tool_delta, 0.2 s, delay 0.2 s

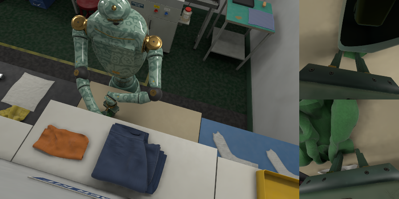R -248 1177 316, -7 95 -29, 96 -1 -26, 40. L -171 1180 477, -10 99 -12, -79 -1 61, 39. Base. Camera 1198, 9 89 46, 99 -10 0

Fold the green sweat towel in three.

R500500502 L500499504
